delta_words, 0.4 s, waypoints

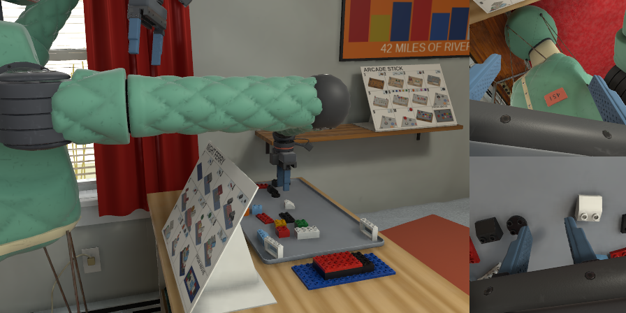R 156 473 1349, -1 100 -1, 27 -1 -96, 41. L -205 27 995, -9 97 -24, -21 -26 -94, 110. Base. Camera 1336, 0 27 96, 100 2 0

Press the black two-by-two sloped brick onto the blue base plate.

R left 28 down 14 away 92 tipaway 0 L up 1 tipaway 0
